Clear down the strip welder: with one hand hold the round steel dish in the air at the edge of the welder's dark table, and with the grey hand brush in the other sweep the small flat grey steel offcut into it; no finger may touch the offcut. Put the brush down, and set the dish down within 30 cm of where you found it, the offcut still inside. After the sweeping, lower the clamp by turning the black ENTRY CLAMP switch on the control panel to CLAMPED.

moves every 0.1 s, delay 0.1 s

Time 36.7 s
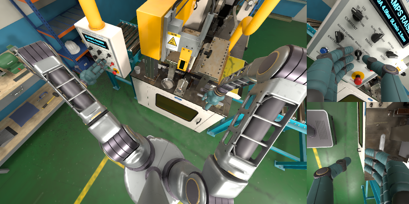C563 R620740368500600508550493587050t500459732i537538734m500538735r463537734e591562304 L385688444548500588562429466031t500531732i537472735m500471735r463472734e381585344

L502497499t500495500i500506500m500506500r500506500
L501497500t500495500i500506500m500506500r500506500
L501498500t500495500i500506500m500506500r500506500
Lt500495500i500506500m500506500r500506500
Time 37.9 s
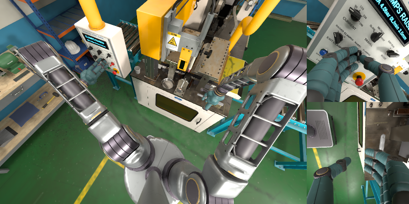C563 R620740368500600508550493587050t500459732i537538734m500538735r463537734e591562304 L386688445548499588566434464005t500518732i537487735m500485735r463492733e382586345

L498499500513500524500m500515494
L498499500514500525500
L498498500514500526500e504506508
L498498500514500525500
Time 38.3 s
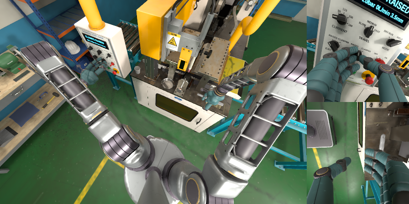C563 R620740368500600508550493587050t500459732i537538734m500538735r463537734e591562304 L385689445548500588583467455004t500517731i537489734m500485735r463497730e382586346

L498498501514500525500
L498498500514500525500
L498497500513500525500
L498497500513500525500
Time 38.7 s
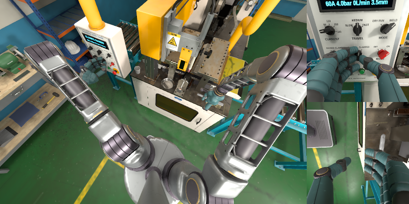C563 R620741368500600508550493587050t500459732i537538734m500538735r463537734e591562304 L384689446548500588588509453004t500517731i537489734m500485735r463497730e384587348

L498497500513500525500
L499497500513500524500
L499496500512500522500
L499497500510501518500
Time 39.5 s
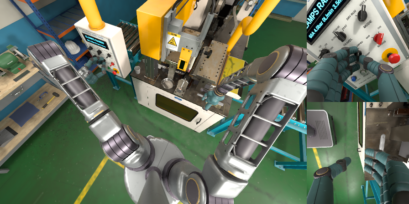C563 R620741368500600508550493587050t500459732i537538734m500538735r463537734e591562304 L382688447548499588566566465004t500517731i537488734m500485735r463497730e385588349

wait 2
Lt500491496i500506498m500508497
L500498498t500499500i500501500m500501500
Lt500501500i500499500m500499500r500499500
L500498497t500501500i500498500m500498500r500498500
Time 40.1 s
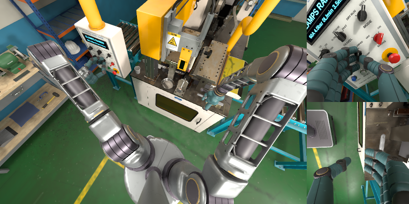C563 R620741368500600508550493587050t500459732i537538734m500538735r463537734e591562304 L382688447548500588566566465007t500518732i537487735m500483735r463497730e385588349

Lt500502499i500498499r500497500
L500498497t500502499i500498499m500498499r500496500
L499497497t500509499i500489499m500492499r500486502
L499497496t500514500i500485500m500487499r500479503
L498497493t500517501i500482500m500485500r500478503
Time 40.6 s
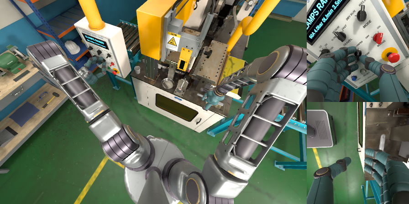C563 R620741368500600508550493587050t500459732i537538734m500538735r463537734e591562304 L381688446548500588566567465018t500524731i537479734m500478734r463487731e385587349

L496498488t500512501r500482502
L490498479r500489502
L485498471t500502500
L482498464i500500501
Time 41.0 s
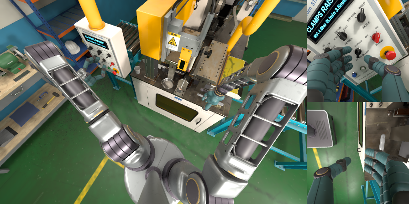C563 R620741368500600508550493587050t500459732i537538734m500538735r463537734e591562304 L379688442547500588566567465043t500537732i537465734m500466735r463467734e383587347

L481498462
L482498463
L484498468
L489498476
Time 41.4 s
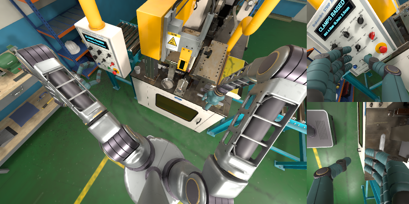C563 R620741368500600508550493587050t500459732i537538734m500538735r463537734e591562304 L371688426547500588566567465044t500538732i537465735m500465735r463465735e379587343

L493499485
L498498493
R501499499 L500498497
hold
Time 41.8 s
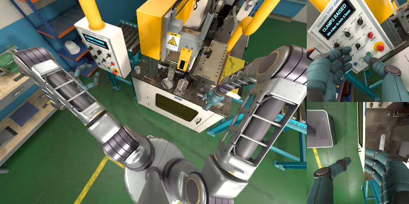C563 R620741368500600508550493587050t500459732i537538734m500538735r463537734e591562304 L368688421548500588566567465044t500538732i537465735m500465735r463465735e376588341

L500498498
hold
hold
L501498498
hold
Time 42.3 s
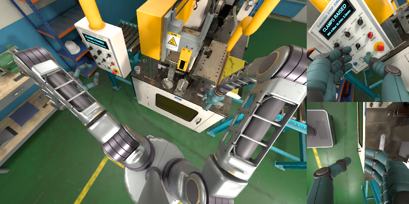C563 R620741368500600508550493587050t500459732i537538734m500538735r463537734e591562304 L368688421548500588566567464044t500538732i537465735m500465735r463465735e376588341

L501498498
hold
hold
hold
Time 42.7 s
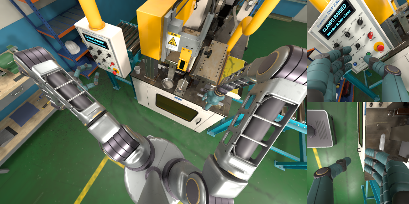C563 R620741368500600508550493587050t500459732i537538734m500538735r463537734e591562304 L368688421548500588566567464044t500538732i537465735m500465735r463465735e376588341

hold
hold
hold
hold
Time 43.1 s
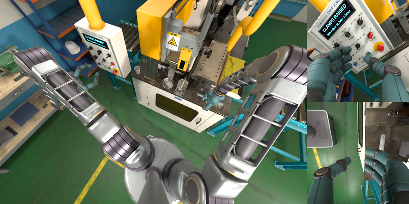C563 R620741368500600508550493587050t500459732i537538734m500538735r463537734e591562304 L368688421548500588566567464044t500538732i537465735m500465735r463465735e376588341

done
